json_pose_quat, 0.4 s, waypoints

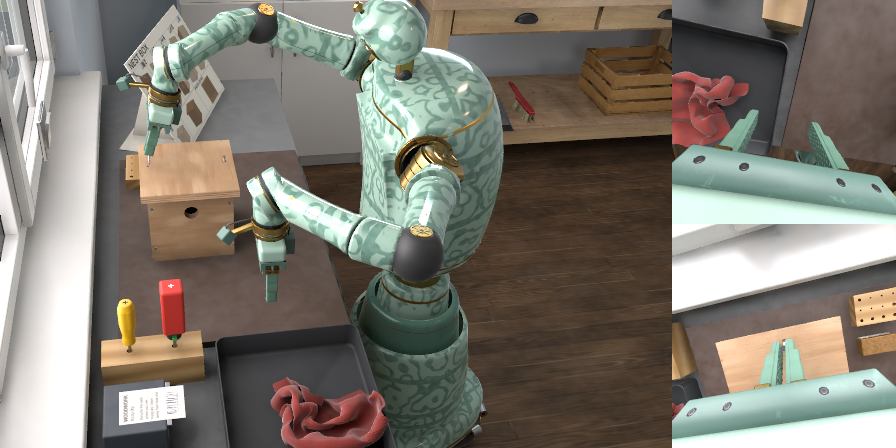R 641 -48 261, 29 2 -96, 5 -100 -1, 6. L 419 340 186, 0 0 -100, -1 -100 0, 70. Base. Camera 558 1526 1215, -17 -78 -59, -98 17 6
{"right": {"position": [0.641, -0.048, 0.261], "rotation": [0.009, -0.989, -0.022, -0.147], "gripper": 0.006}, "left": {"position": [0.419, 0.340, 0.186], "rotation": [0.000, 1.000, -0.003, 0.002], "gripper": 0.070}, "base": [0.000, 0.000, 0.000]}

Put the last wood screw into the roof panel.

{"right": {"position": [0.643, -0.048, 0.259], "gripper": 0.000}}
